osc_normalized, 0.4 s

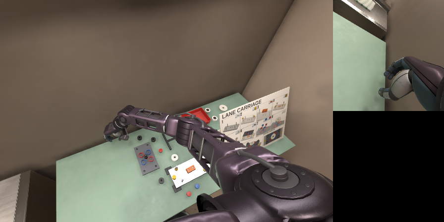R 538 41 110, 0 -1 -100, 45 90 -1, 28, tips 13 19 104, 20 60 106, 5 60 105, -8 34 55, -18 33 50. Base. Camera 122 -29 757, 56 -28 -78, -44 -90 0

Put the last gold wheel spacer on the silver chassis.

[-0.003, -0.005, 0.002, -0.002, -0.003, 0.000, 0.30, 0.000, 0.000, 0.000, 0.000, 0.000, 0.000, 0.000, 0.000, 0.000, 0.000, 0.000, 0.000, 0.000, 0.000, 0.000, -0.122, -0.398, 0.182]
